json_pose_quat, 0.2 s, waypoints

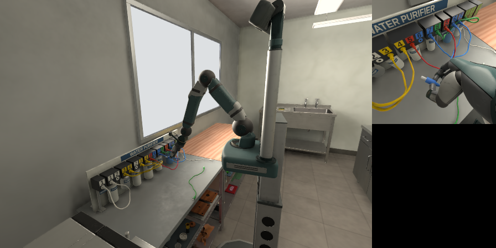R 525 12 234, 28 58 -77, 36 -80 -47, 0, tips 18 36 106, 19 58 107, 6 44 63. Base. Camera -6 1002 768, 37 -90 -25, -93 -37 -4
{"arm": {"position": [0.525, 0.012, 0.234], "rotation": [0.282, -0.930, -0.136, -0.193], "gripper": 0.000, "thumb": [0.018, 0.036, 0.106], "index": [0.019, 0.058, 0.107], "middle": [0.006, 0.044, 0.063]}, "base": [0.000, 0.000, 0.000]}

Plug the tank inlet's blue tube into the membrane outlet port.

{"arm": {"position": [0.567, -0.012, 0.250], "rotation": [0.295, -0.937, -0.051, -0.181], "thumb": [0.020, 0.056, 0.093], "index": [0.022, 0.039, 0.095]}}
